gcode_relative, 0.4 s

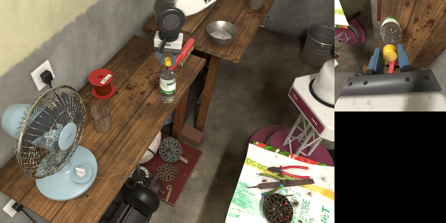R 812 -113 217, 0 0 -100, 90 -43 0, 31. Camera 1063 675 928, -19 -60 -78, -96 29 1

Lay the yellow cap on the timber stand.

G91 G1 X-0.3 Y0.1 Z-4.9 A0.0 B-0.2 C9.1 S0.4
